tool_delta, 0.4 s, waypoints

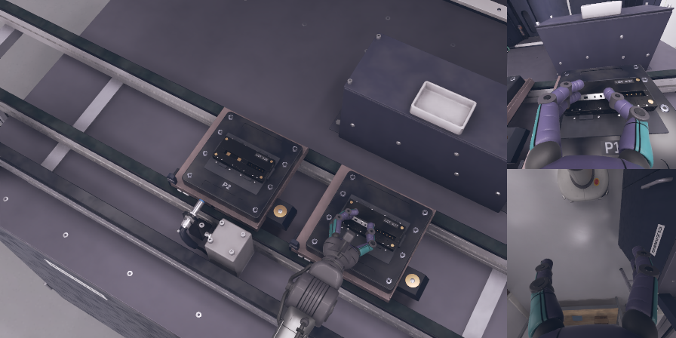R -194 944 -85, 0 100 0, 52 0 86, 83, tips 0 -50 96, 8 49 97, -8 49 97. L 117 1005 417, 49 28 83, 82 18 -55, 23, tips 0 19 96, 8 -14 96, -8 -16 96. Camera 1976, -5 89 46, 100 6 0

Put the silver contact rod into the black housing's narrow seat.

R500500500 L496500497500500500484t500496499i500501500m500503499
